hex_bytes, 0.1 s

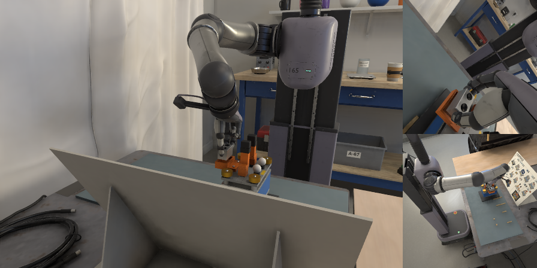R 58 246 654, 0 100 0, 42 0 91, 37, tips 12 14 104, 20 64 105, 5 64 105, -8 36 47. Base. Camera 1146, 0 31 95, 100 0 0

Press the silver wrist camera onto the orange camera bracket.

80180282B8177EF80FB93800800800800800800800800800800800800800800800
